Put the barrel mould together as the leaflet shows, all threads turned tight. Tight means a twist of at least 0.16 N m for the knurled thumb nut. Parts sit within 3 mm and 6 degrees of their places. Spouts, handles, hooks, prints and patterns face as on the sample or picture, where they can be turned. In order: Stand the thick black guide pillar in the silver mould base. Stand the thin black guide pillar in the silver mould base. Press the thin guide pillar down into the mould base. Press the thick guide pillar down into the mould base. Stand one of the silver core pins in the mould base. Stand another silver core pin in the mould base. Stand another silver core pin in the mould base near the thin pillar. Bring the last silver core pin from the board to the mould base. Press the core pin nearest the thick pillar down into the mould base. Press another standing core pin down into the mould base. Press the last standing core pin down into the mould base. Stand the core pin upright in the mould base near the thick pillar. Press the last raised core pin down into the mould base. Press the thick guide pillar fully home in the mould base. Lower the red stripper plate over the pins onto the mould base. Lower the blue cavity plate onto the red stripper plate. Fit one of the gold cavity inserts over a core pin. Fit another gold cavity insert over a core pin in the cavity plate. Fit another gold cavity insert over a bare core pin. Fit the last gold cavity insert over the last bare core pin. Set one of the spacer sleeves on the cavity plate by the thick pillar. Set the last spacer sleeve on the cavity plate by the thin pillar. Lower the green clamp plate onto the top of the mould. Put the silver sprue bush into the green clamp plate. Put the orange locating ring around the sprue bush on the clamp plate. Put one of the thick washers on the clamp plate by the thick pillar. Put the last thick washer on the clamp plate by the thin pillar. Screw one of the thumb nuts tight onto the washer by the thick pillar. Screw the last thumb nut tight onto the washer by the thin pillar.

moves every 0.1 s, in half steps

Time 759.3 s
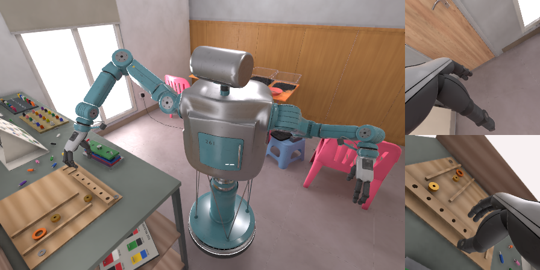C534 R365644418500600500447500415053t515513625i524580625m507581625e409558491 L647656385500600500531500595096t515512623i521394624m504394625e626635464

R489508390498508501500
R487508391500510500500
R486508392500510500500
R486506399498508501500
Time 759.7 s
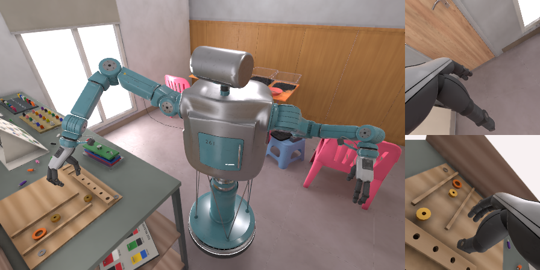C534 R363646394500600500442500419053t515513625i524580625m507581625e399564474 L647656385500600500531500595096t515512623i521394624m504394625e626635464

R487504409498506501500e465556443
R486504415498508501500e478530430
R488504414498508501500e491504414
R488506411500506500500e502488397
